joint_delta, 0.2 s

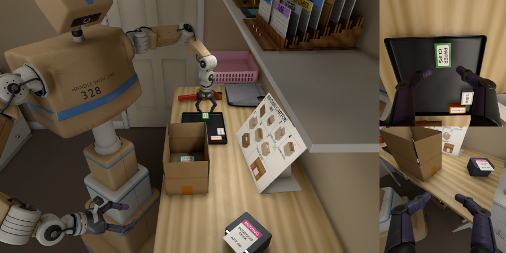R joints 25 54 -33 86 -54 20 119, 415 -247 169, 30 81 -51, 94 -35 0, 50, tips 0 -33 146, 0 33 146. L joints 78 82 -116 96 -54 -7 -44, 230 555 75, -3 4 -100, 83 56 0, 48, tips 0 36 146, 0 -29 145. Torso joints 617. Base. Camera 854 -513 872, -46 66 -60, 83 56 -2

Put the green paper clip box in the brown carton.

R500500500500500500500499t500499500i500500500 L478484493479531504497509t500501500i500492502
